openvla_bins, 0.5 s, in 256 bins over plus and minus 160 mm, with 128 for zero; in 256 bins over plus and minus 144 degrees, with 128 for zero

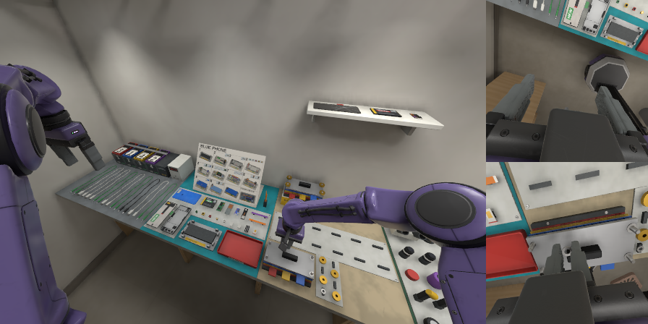R 176 333 662, 1 80 60, 94 20 -28, 15. L -479 2 490, 0 80 60, 98 13 -17, 94. Base. Camera 765, 0 -80 -60

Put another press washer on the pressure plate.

101 122 137 128 128 128 34 128 128 128 128 128 128 255 128 128 128
